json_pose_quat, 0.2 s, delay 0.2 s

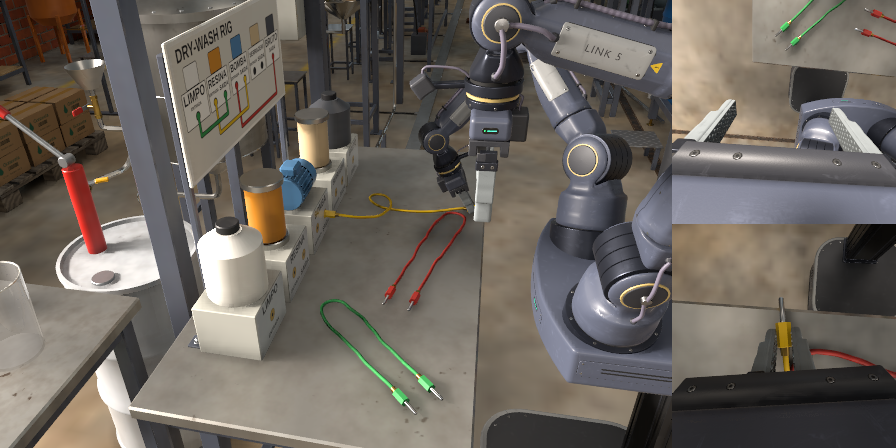R 318 -353 861, -47 -7 -88, -14 99 0, 16. L 308 322 1259, 0 0 -100, 0 -100 0, 110. Base. Camera 329 1026 1623, 22 -83 -51, -97 -23 -5
{"right": {"position": [0.318, -0.353, 0.861], "rotation": [0.243, 0.070, -0.967, 0.018], "gripper": 0.016}, "left": {"position": [0.308, 0.322, 1.259], "rotation": [0.000, -1.000, 0.000, 0.001], "gripper": 0.110}, "base": [0.000, 0.000, 0.000]}

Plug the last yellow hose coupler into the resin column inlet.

{"right": {"position": [0.327, -0.340, 0.899], "rotation": [0.244, 0.014, -0.970, 0.004], "gripper": 0.000}, "left": {"rotation": [0.000, -1.000, 0.000, 0.000]}}
